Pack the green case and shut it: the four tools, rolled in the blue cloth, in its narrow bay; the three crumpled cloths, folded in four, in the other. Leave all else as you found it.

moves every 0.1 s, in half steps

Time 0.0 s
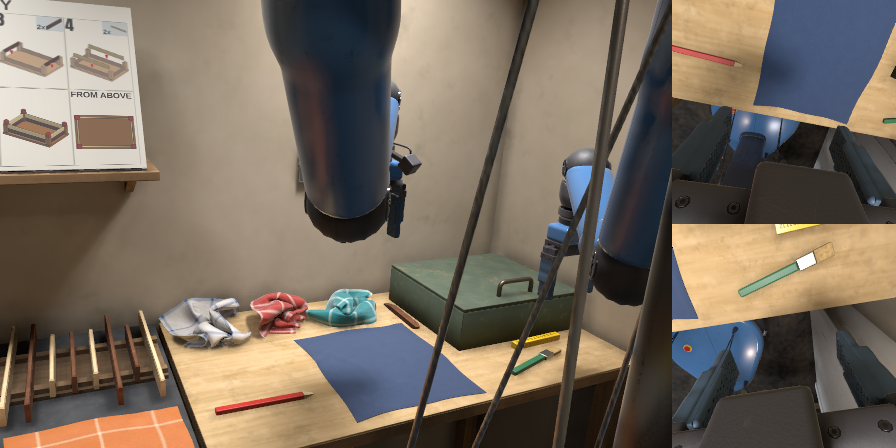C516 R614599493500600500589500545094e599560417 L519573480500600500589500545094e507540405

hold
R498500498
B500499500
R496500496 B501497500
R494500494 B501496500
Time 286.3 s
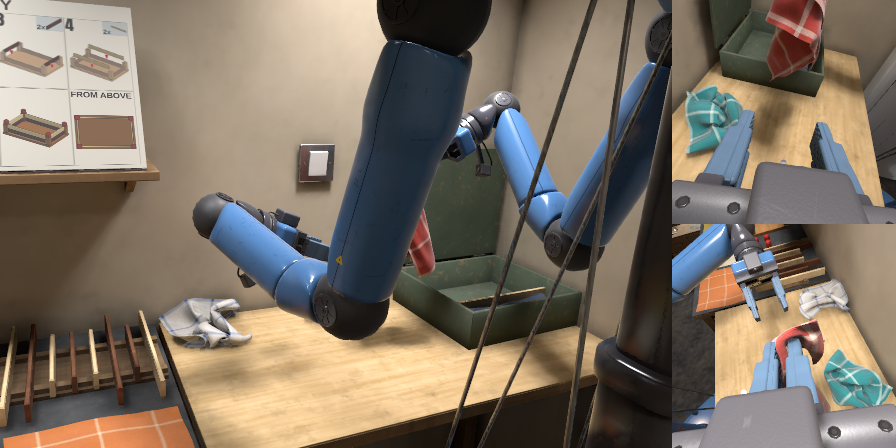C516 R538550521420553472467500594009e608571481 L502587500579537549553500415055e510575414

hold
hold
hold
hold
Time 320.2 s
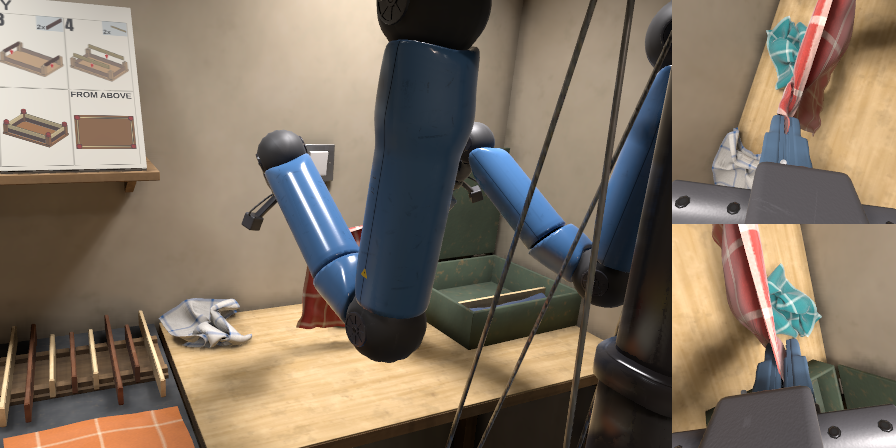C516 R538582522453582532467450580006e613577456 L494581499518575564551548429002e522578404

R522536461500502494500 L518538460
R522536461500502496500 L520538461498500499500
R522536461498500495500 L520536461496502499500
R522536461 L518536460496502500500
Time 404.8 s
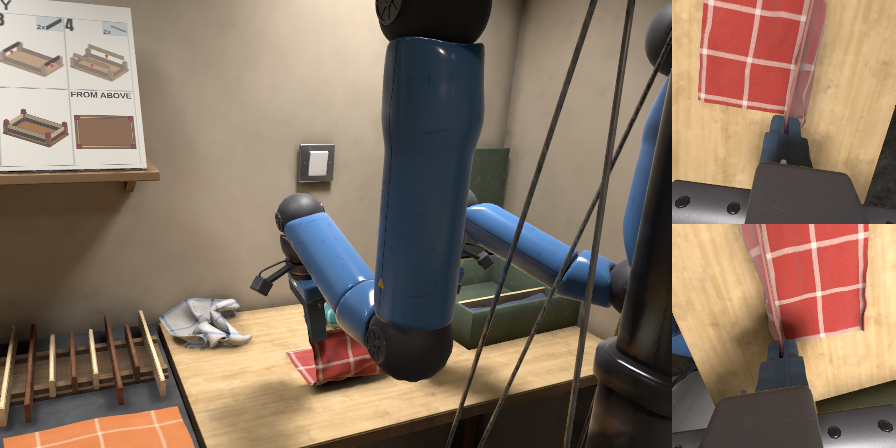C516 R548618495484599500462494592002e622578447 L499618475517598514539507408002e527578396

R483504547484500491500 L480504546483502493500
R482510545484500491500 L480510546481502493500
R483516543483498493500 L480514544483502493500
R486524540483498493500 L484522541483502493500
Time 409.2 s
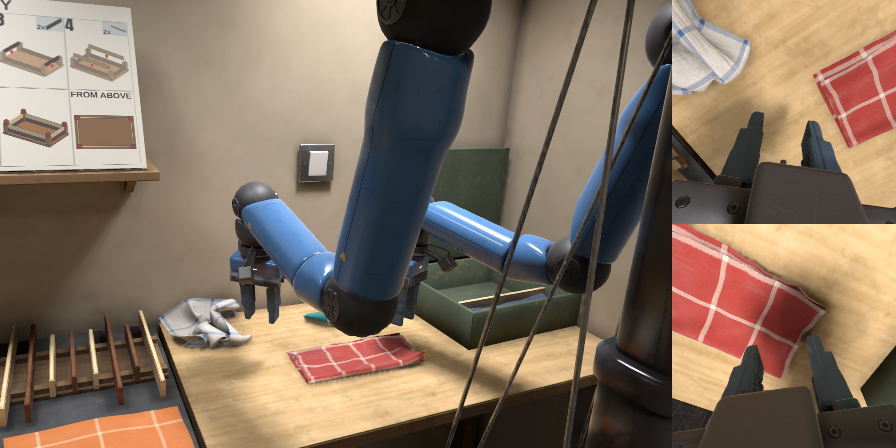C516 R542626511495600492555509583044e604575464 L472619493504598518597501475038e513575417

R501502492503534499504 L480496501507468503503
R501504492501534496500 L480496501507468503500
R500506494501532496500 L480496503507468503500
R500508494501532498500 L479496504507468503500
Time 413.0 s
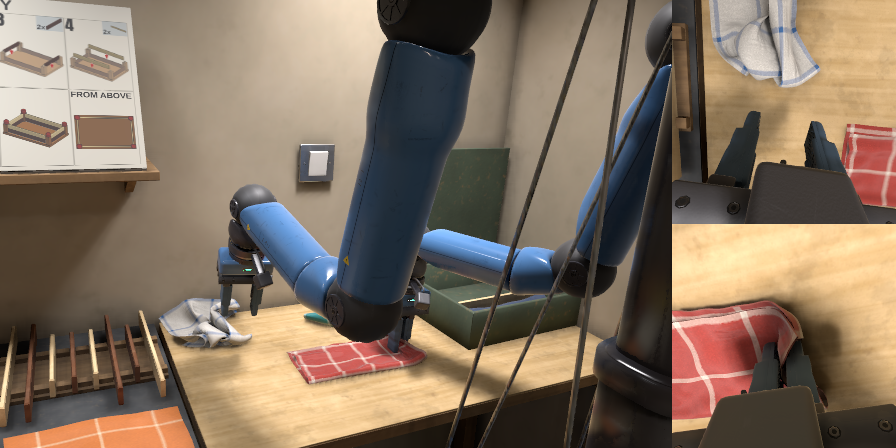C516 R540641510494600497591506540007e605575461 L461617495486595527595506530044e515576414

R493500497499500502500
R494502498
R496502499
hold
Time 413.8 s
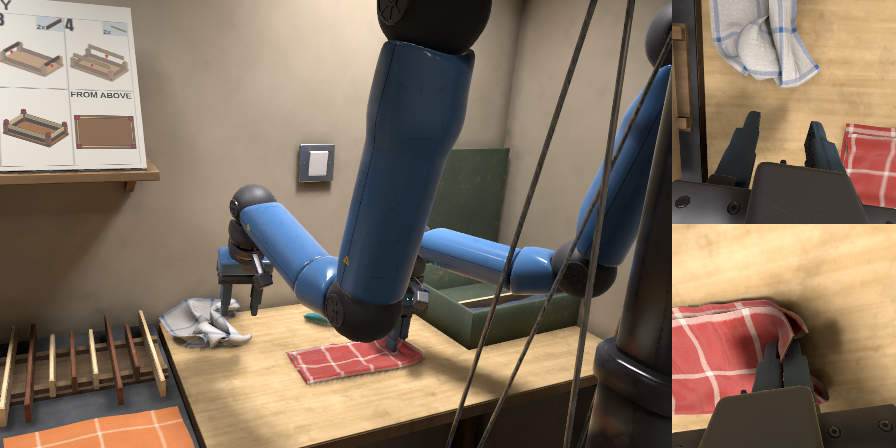C516 R539640510492600496591509540006e605575461 L461617495486595527595506530044e515576414

R499464502497498514495
R499458502498498516500
R499454504498500516500
R498454506499500519500
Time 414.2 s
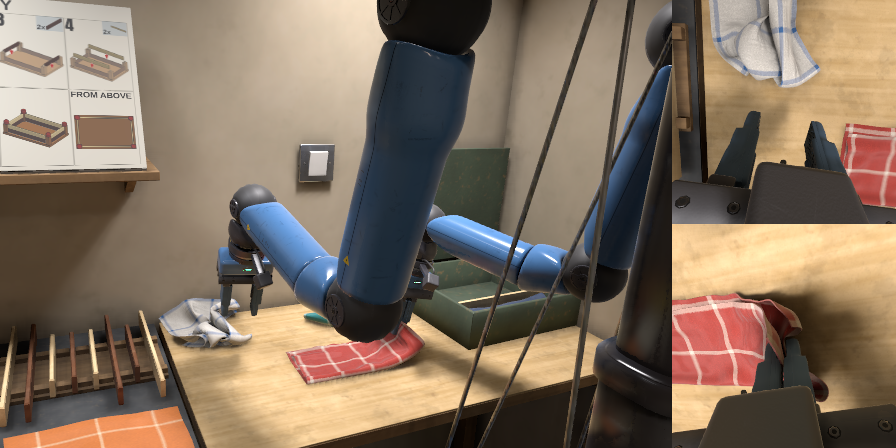C516 R538630510479598495589521540006e609576459 L461617495486595527595506530044e515576414

R499454508499498519500
R500456511499498519500
R500464511498498516500
R500474506497498512500
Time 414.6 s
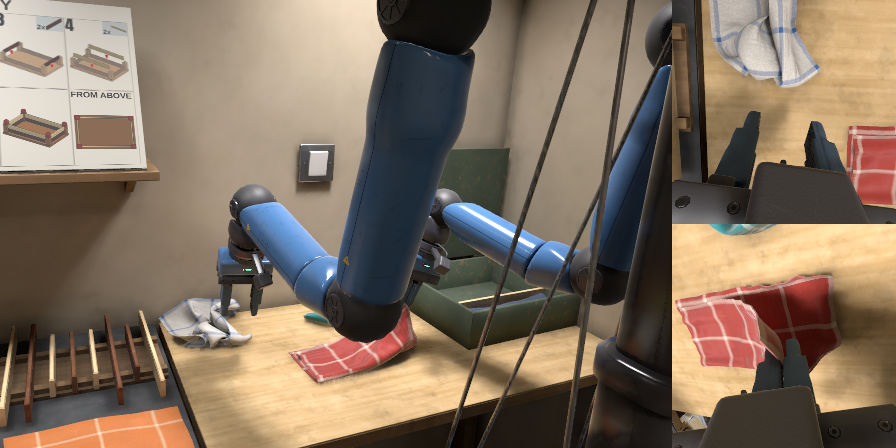C516 R538621513466594493585533541006e612577458 L461617495486595527595506530044e515576414

R499486502500500506500
hold
R500500500
hold
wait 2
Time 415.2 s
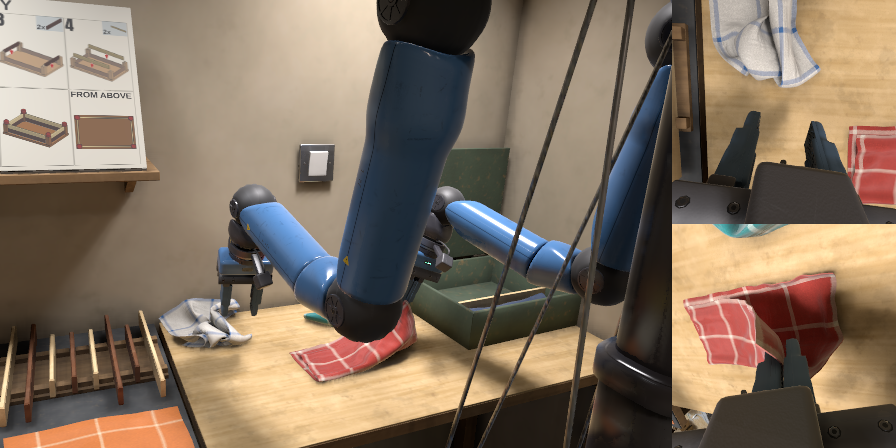C516 R538620513465593493584535541006e612577458 L461617495486595527595506530044e515576414

R499508497500500496500
R498518495499500491500
R499528491501502487500
R498536488502502484500
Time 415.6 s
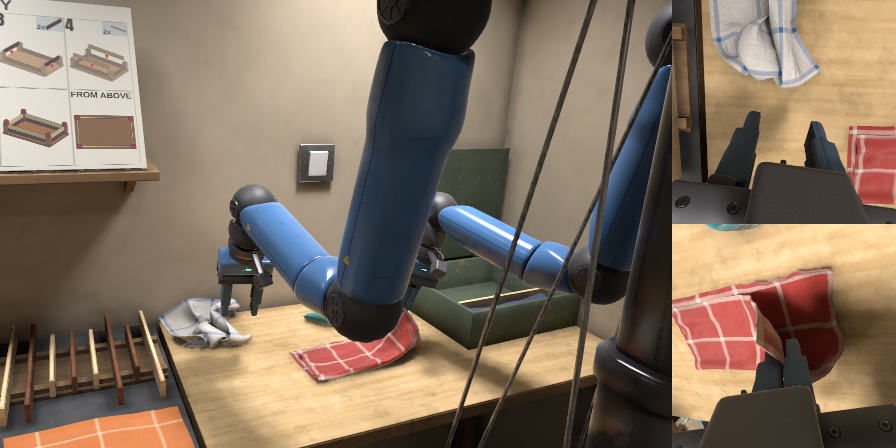C516 R538625511472596494587528541006e611576459 L461617495486595527595506530044e515576414

R499538491503500482500
R500538494501500481500
R502538494501502481500
R504538495503502482500
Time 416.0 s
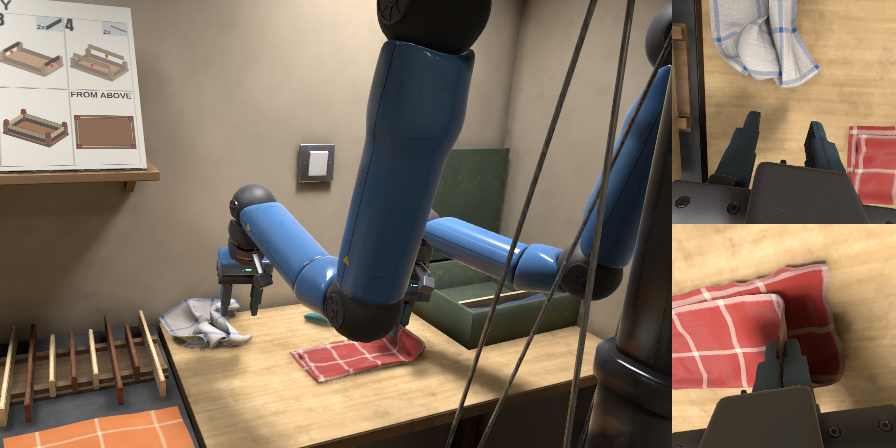C516 R538634510487599495590514540006e607576460 L461617495486595527595506530044e515576414

R501532496503502486500
R503524499503500488516
R508514501501500492500
R515506506502500494534
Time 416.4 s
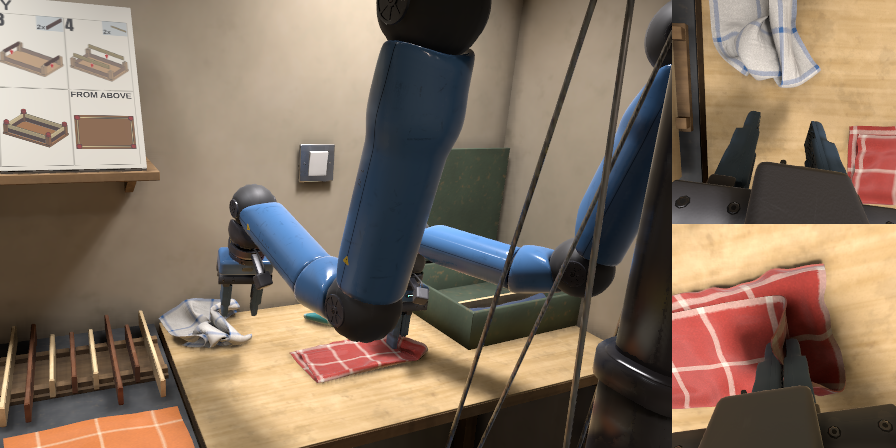C516 R540639510495600497591506540006e604575461 L461617495486595527595506530044e515576414

R520500508
R522496509501500496540
R520494508502500494535
R519492507
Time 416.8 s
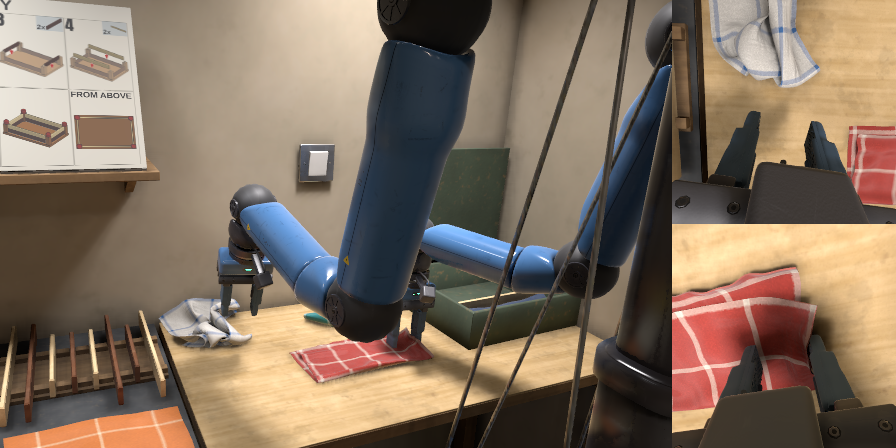C516 R544638512498600498591503540052e606575461 L461617495486595527595506530044e515576414

R511494504501500498500
hold
hold
R520504504501496496496
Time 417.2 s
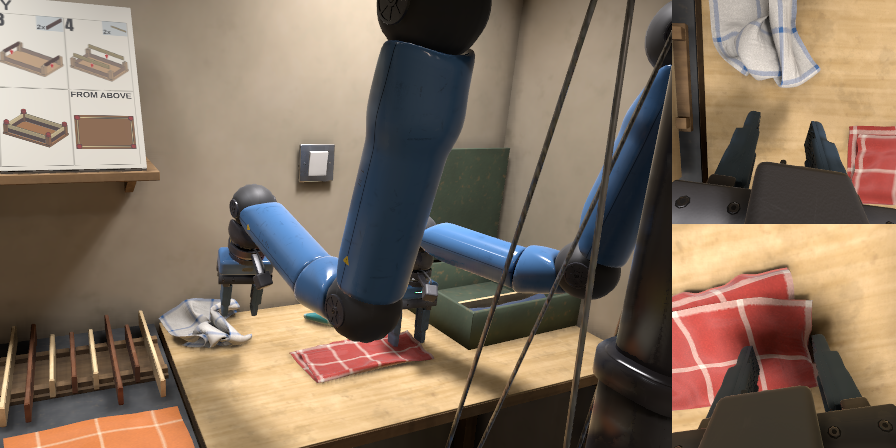C516 R545638512499600499591502541052e606576461 L461617495486595527595506530044e515576414

R538508507505492493494
R531512504505494493500
R513514501
R504512500
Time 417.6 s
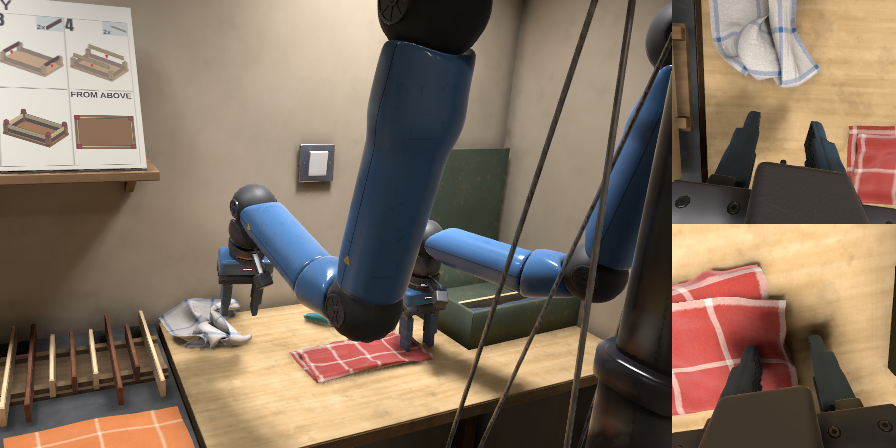C516 R551640513502600501590498544046e609576459 L461617495486595527595506530044e515576414

R500506500501500498500 L500500500
R494502504
R490502509
R487502512
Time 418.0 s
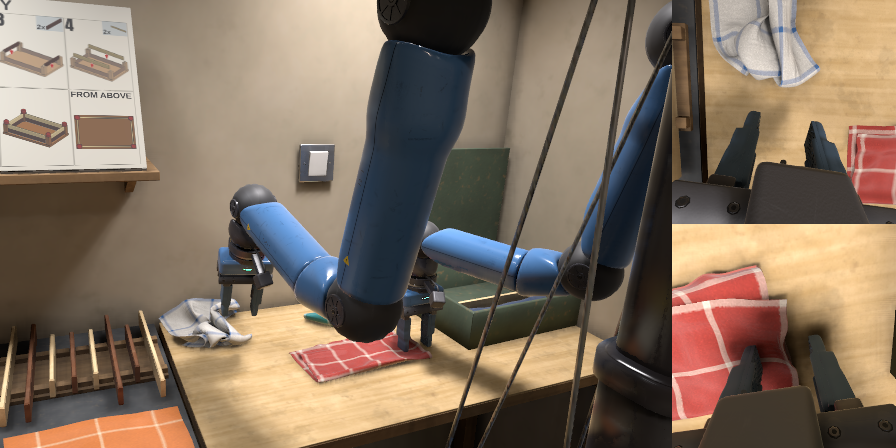C516 R550641514503600501590497544046e607576460 L461617495486595527595506530044e515576414

R484502513
R482502512
R486502509
R491502505
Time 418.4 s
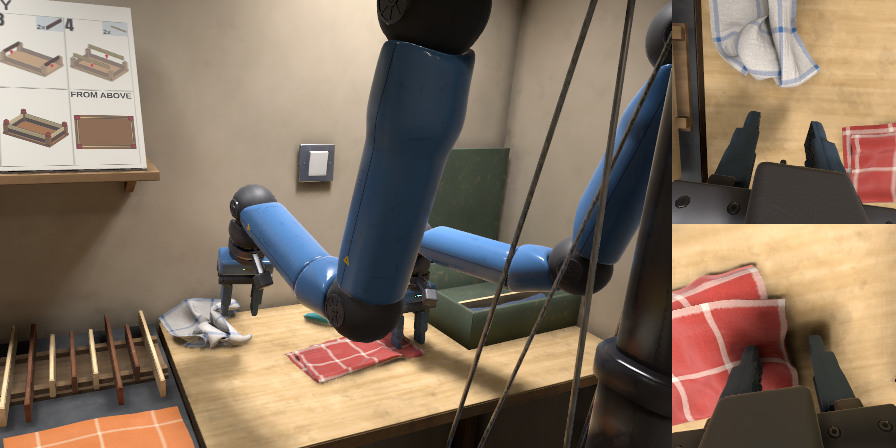C516 R547641517503600501590497544046e604575463 L461617495486595527595506530044e515576414

hold
hold
R496494505499492504497
R491490507495486507496
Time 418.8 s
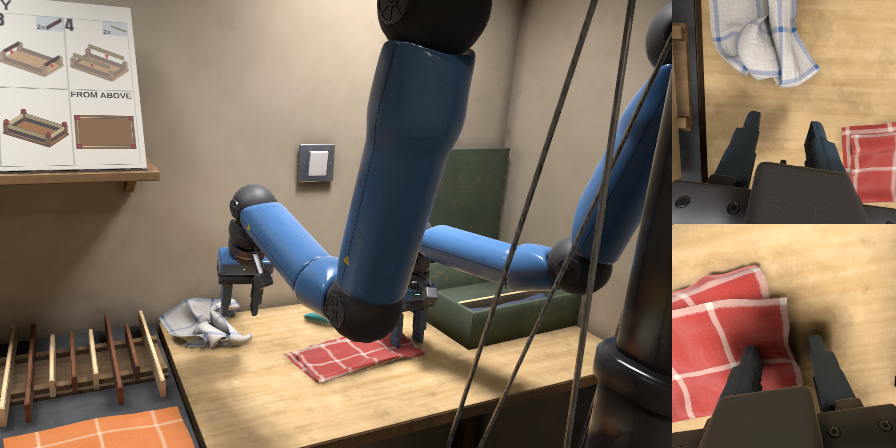C516 R546640517501600500588499548046e604575463 L461617495486595527595506530044e515576414

R486494507495490507500
R486500507498496506500
R491508505
R497512501500500500495
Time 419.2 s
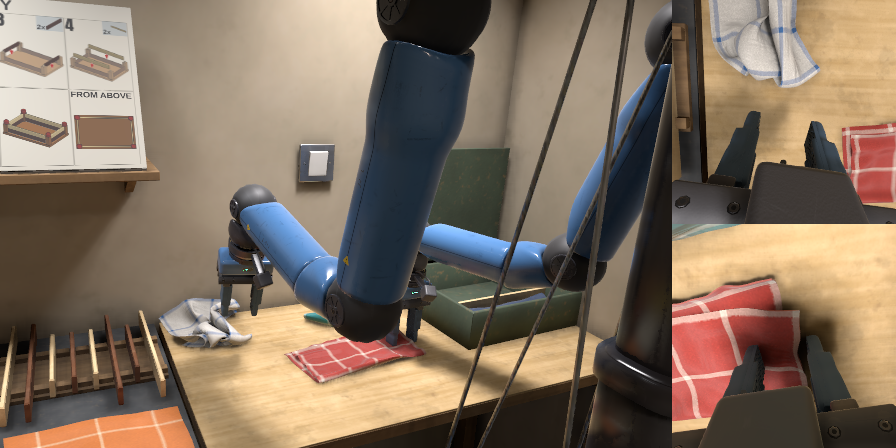C516 R543641519498600498586503550037e603574465 L461617495486595527595506530044e515576414

R496510499
R495504496499500502495
R495504496
R497504497500500500494
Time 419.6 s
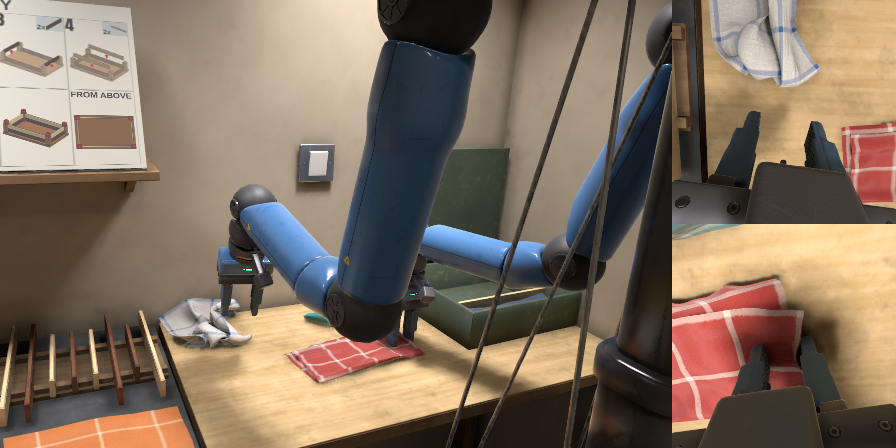C516 R542641518497600498586504551027e602574465 L461617495486595527595506530044e515576414

R497504497
R497504497500500500496
R495504496
R495504496497500501494
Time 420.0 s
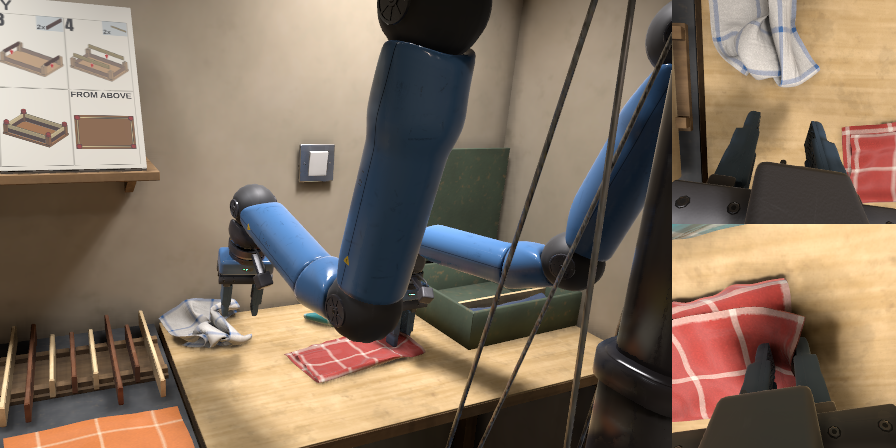C516 R541641518496600498586504551017e602574465 L461617495486595527595506530044e515576414

R495504496
R497504497500502500496
R497504497
R497504497500500500494
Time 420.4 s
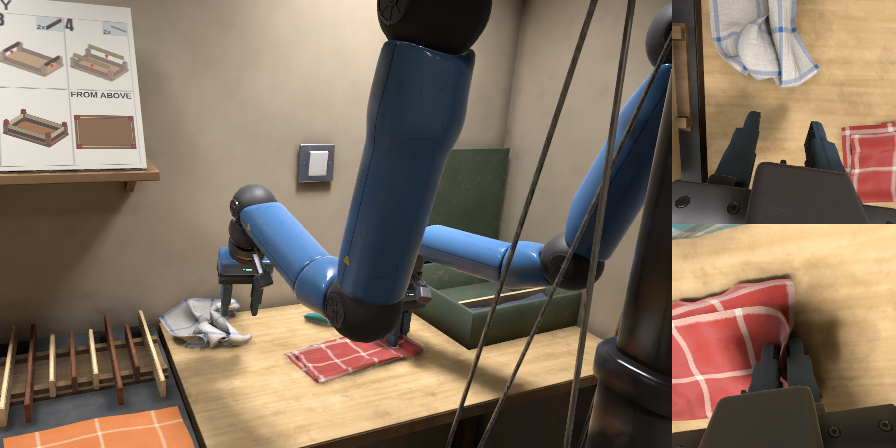C516 R540641517496600498586505550007e602574466 L461617495486595527595506530044e515576414

R496504494499500502494
R496504494
R497504497
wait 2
R501502498498500499507
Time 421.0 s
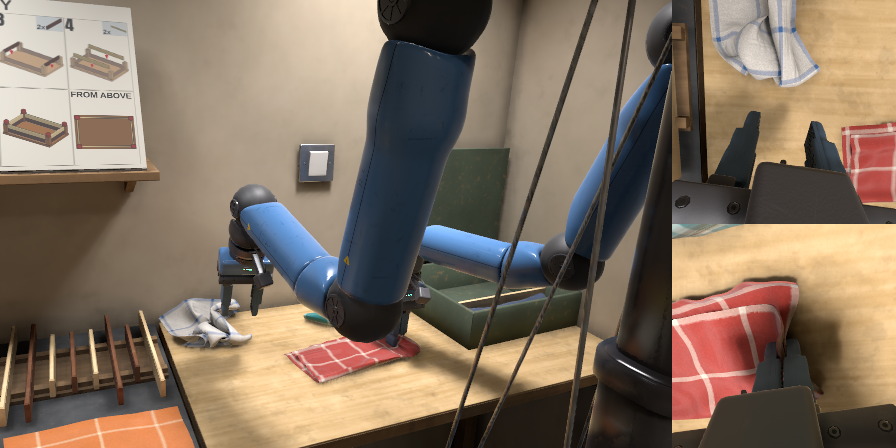C516 R540641517495600497586506550006e602574465 L461617495486595527595506530044e515576414

R501500498
R501496498
R501490498
hold
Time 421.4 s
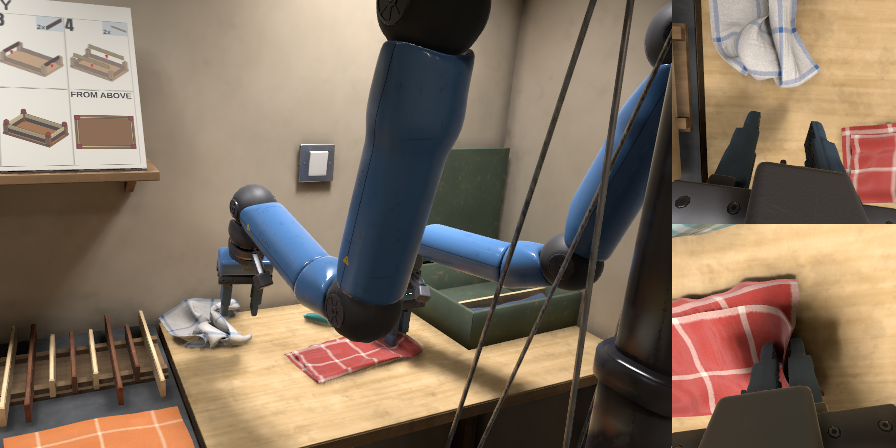C516 R540640516495600497586506550013e602574465 L461617495486595527595506530044e515576414

hold
R500500500500500500487
hold
hold
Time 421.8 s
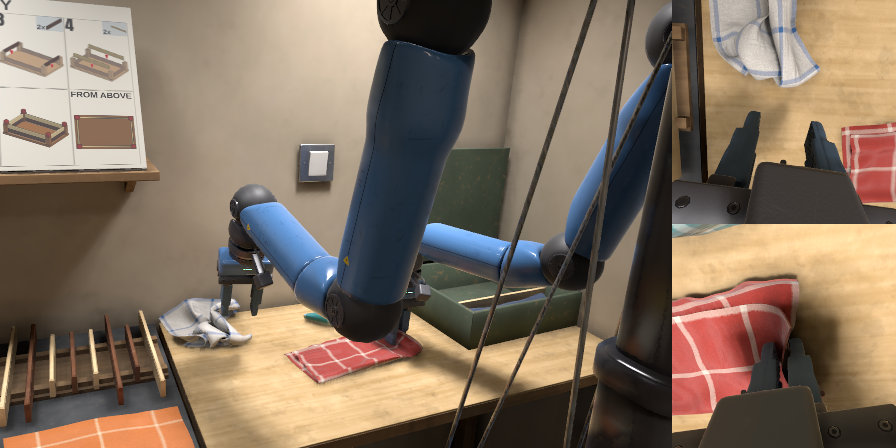C516 R540640516495600497586506550006e602574465 L461617495486595527595506530044e515576414

hold
hold
hold
hold
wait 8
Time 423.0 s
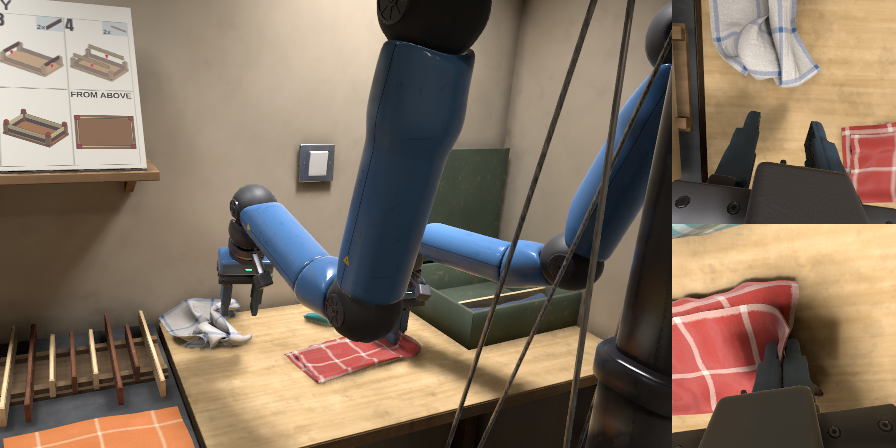C516 R540640516495600497586506550006e602574465 L461617495486595527595506530044e515576414

hold
hold
hold
hold
hold
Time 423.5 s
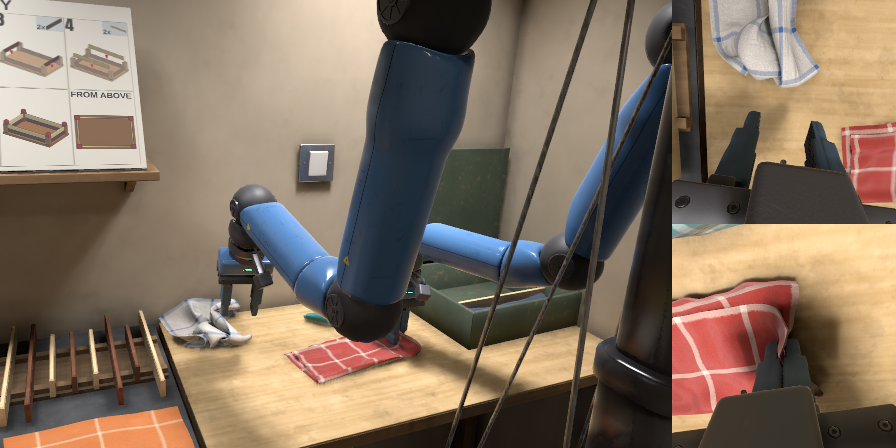C516 R540640516495600497586506550006e602574465 L461617495486595527595506530044e515576414

hold
hold
hold
hold
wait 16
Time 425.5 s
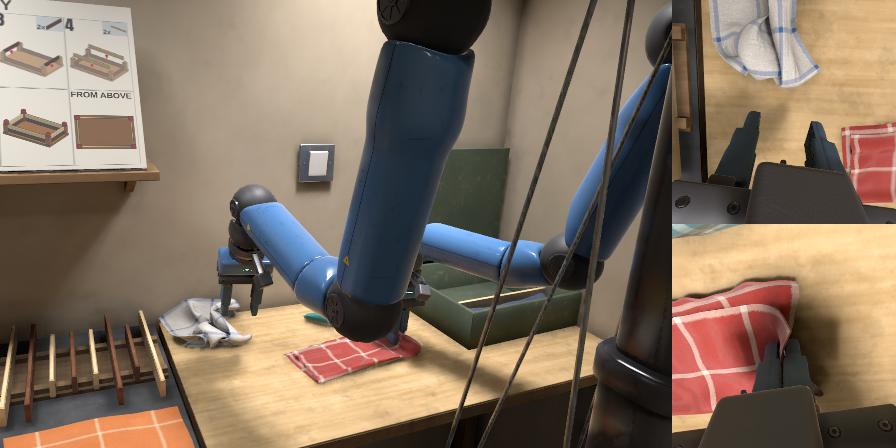C516 R540640516495600497586506550006e602574465 L461617495486595527595506530044e515576414

hold
hold
hold
hold
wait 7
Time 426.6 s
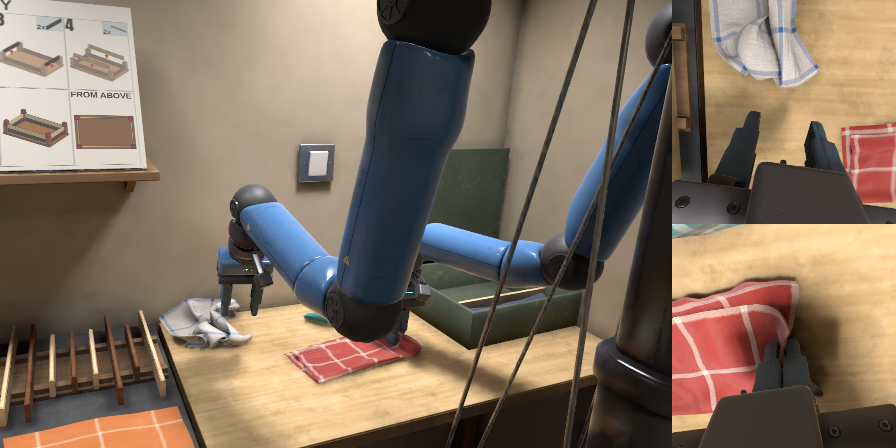C516 R540640516495600497586506550006e602574465 L461617495486595527595506530044e515576414

R500500500500500500510
hold
hold
hold
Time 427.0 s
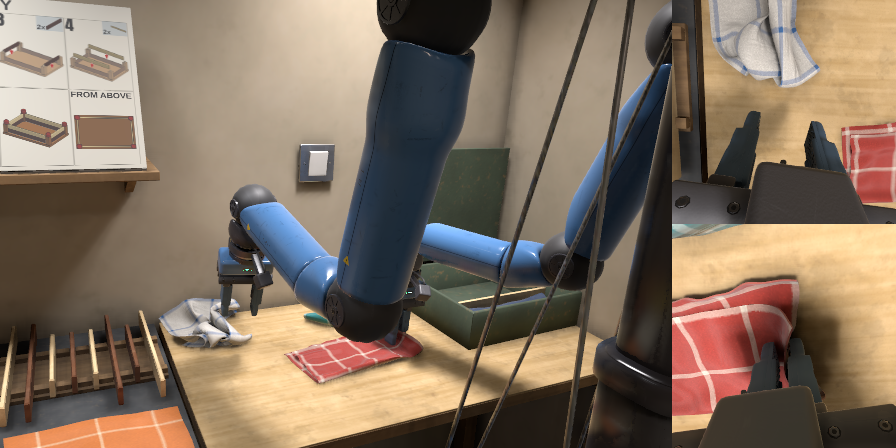C516 R540640516495600497586506550016e602574465 L461617495486595527595506530044e515576414

hold
hold
R500496500
R500492500
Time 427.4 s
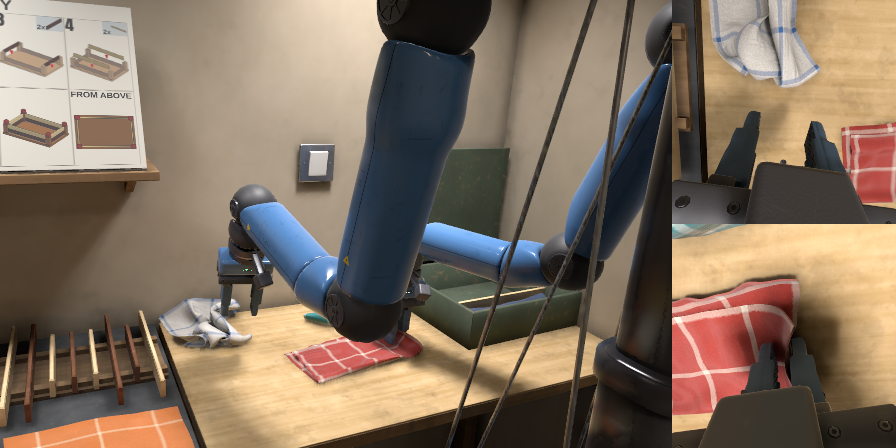C516 R540639517495600497586506550016e602574465 L461617495486595527595506530044e515576414

R500490500
R501490498
R501492498
R500496500
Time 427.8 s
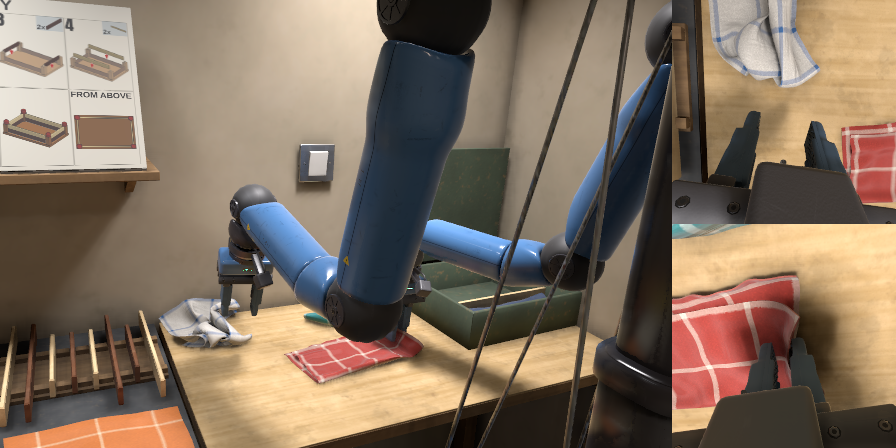C516 R540638516495600497586506550016e602574465 L461617495486595527595506530044e515576414

hold
R500500500500500500484
hold
hold
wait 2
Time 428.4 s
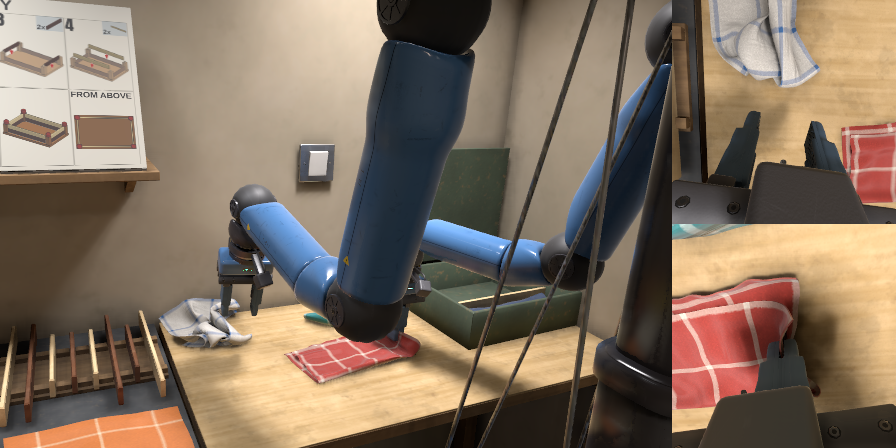C516 R540638516495600497586506550002e602574465 L461617495486595527595506530044e515576414

hold
hold
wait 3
R498488499499500502500
R494476498498500506500
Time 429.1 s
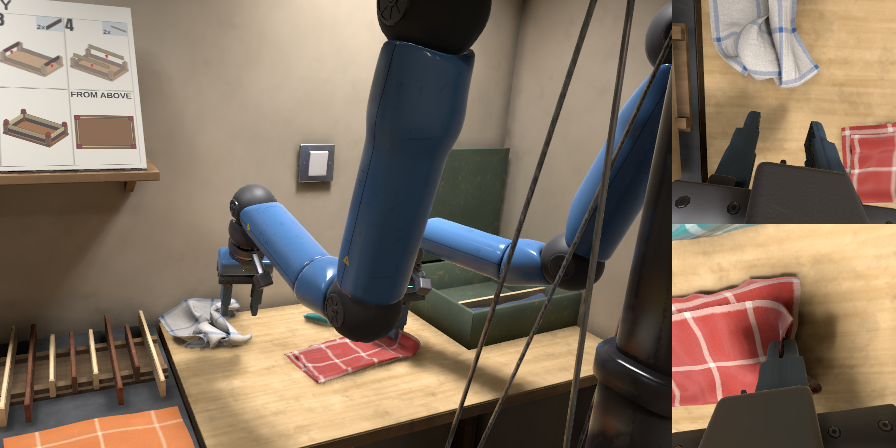C516 R539636516494600496586507550002e602574465 L461617495486595527595506530044e515576414

R494472498495500507500
R494474498495500507500
R494474500497500507500
R496476499498500506500
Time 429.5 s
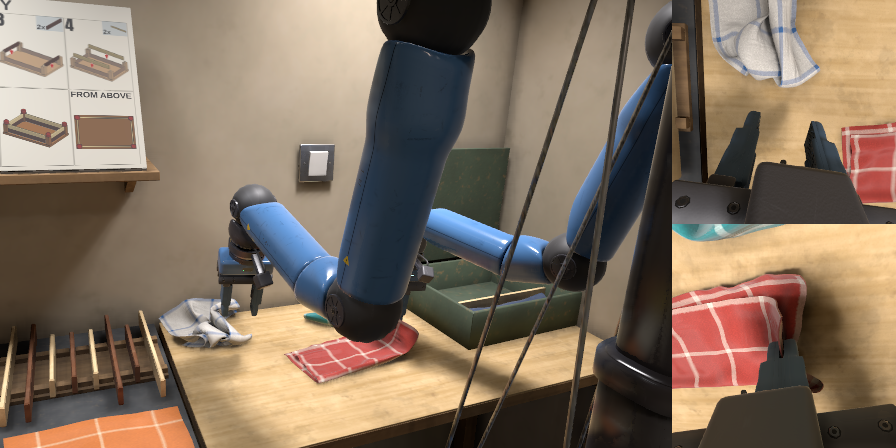C516 R538630516489599493586513550002e603574465 L461617495486595527595506530044e515576414

R496484499497500503500
hold
hold
hold
hold
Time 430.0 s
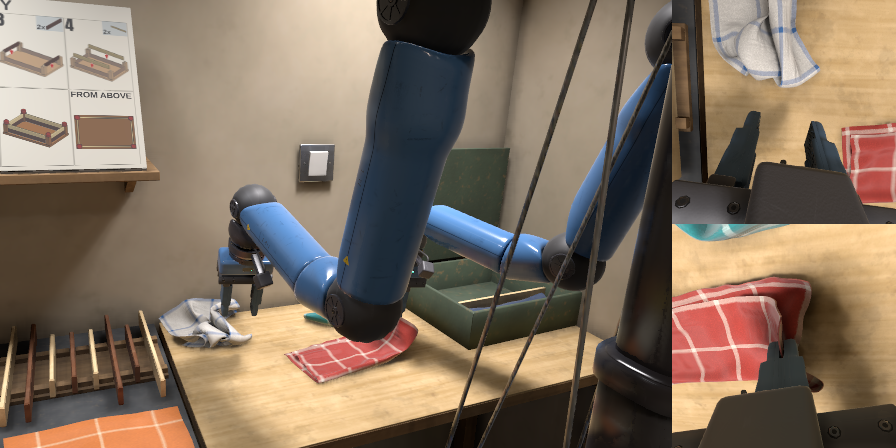C516 R537629516488599492586514550002e602574466 L461617495486595527595506530044e515576414

R501490503500500504500
R502478505501500509500
R503468508501500513500
R503460510502500516500
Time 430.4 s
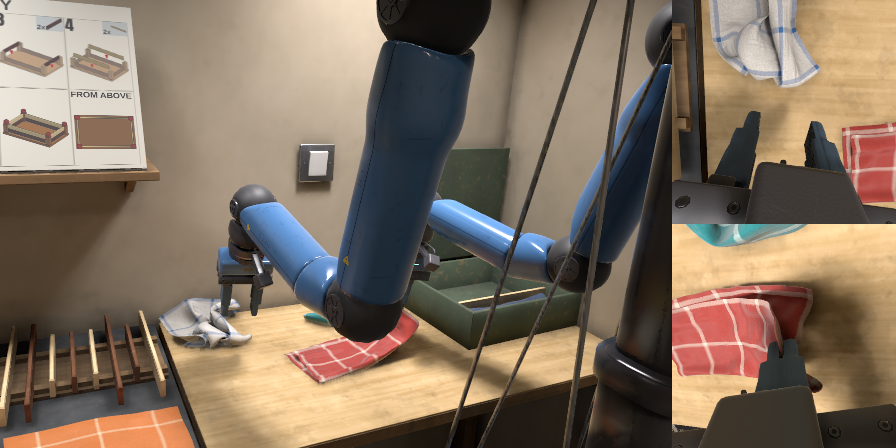C516 R538623517480598493584521550002e604575465 L461617495486595527595506530044e515576414

R503456510502500516500
R503458510502502516500
R501466507501502513500
R501476507500500511500
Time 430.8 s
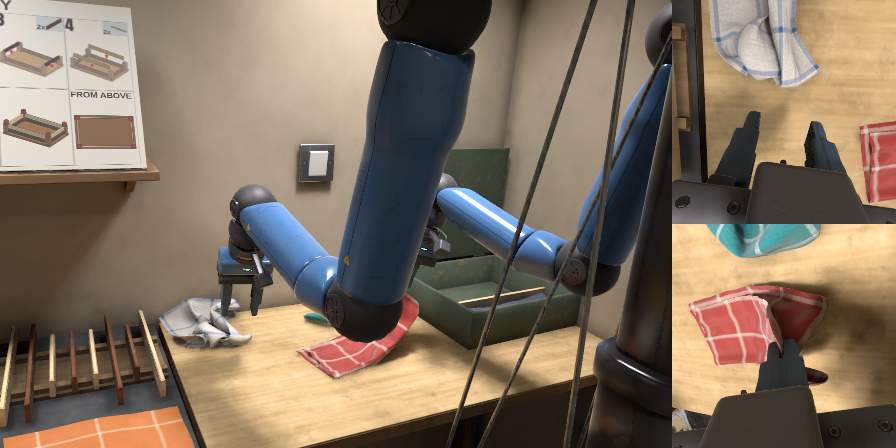C516 R538615519469595495582529549002e607575464 L461617495486595527595506530044e515576414

R501486503
R500496500
R500500500
hold
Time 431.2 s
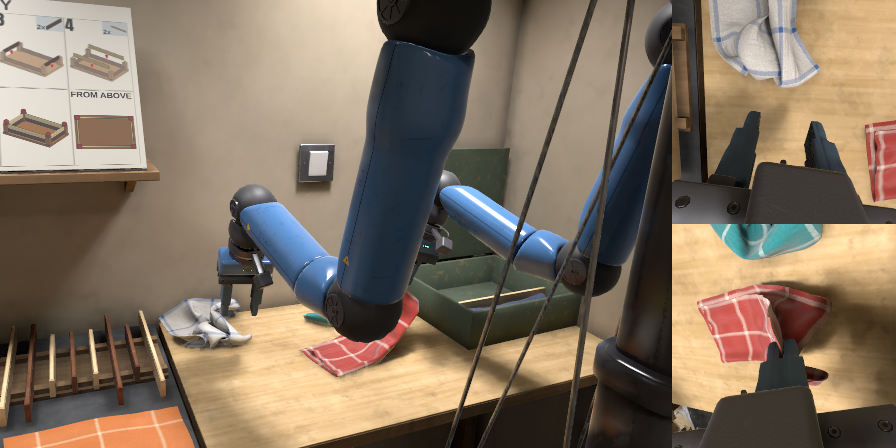C516 R538614520468595494581530549002e608575464 L461617495486595527595506530044e515576414

hold
hold
hold
hold
hold
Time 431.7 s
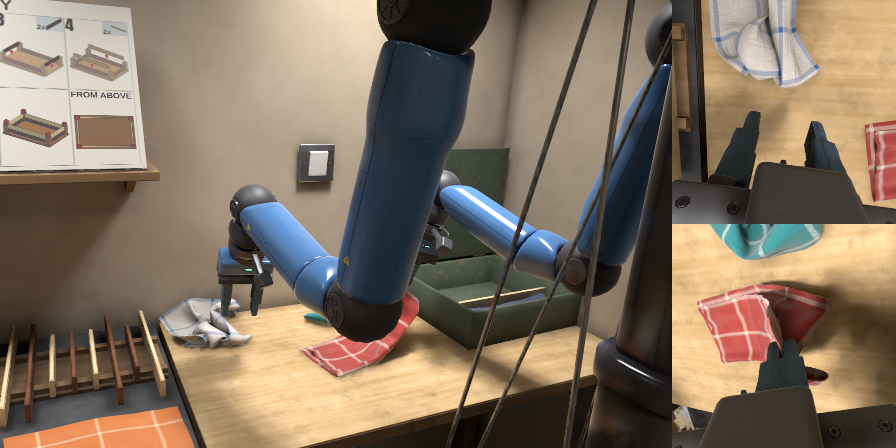C516 R538614520468595494581530549002e608575464 L461617495486595527595506530044e515576414

R507488503499500504500
R516474509499500508500
R525464514497502512500
R529458518495502513500
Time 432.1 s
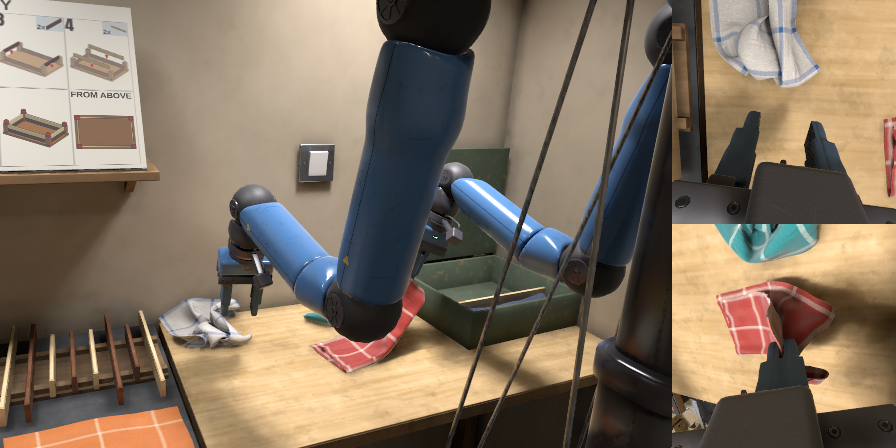C516 R542608522461592493579537548002e610576464 L461617495486595527595506530044e515576414

R530458521495500513500
R529458520495500513500
R528460522496502511500
R529464525496502511500
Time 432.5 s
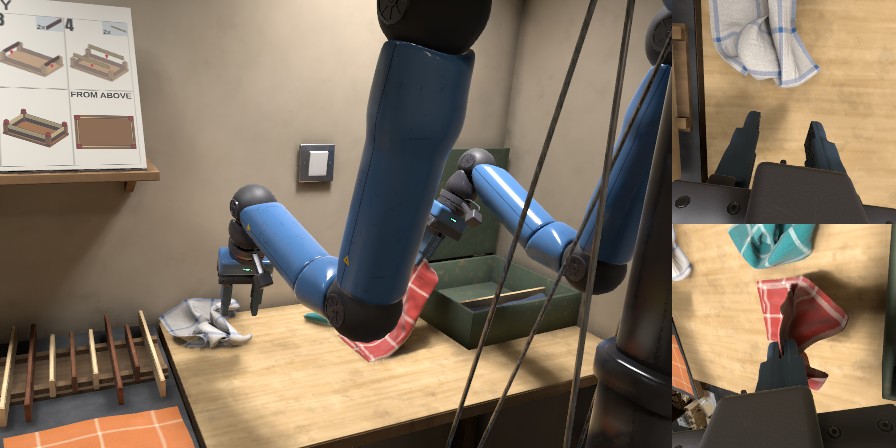C516 R549599527453588490576546546002e611575466 L461617495486595527595506530044e515576414

R529466531496500511500
R525464540496500509500
R521468545496502509500
R517474548496502509500
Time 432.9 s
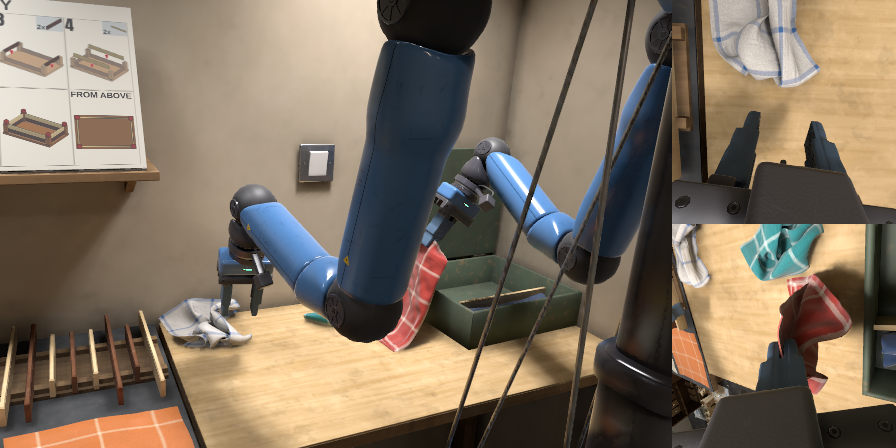C516 R554591536446583488572553544002e612574473 L461617495486595527595506530044e515576414

R516482552498502506500
R514488555499502504500
R511492558
R508494561
